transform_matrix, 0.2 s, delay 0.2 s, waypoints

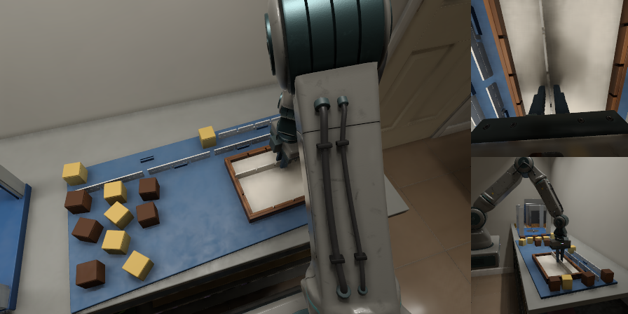R 503 -135 50, 0 0 -100, -100 -4 0, 14. Base. Camera 130 134 696, 54 -18 -82, -31 -95 1
matrix: 0.041 -0.999 -0.004 0.503 -0.999 -0.041 0.001 -0.135 -0.001 0.004 -1.000 0.050; gripper: 0.014
base: 0.000 0.000 0.000

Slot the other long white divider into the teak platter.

matrix: 0.040 -0.999 0.004 0.506 -0.999 -0.040 0.001 -0.135 -0.001 -0.004 -1.000 0.089
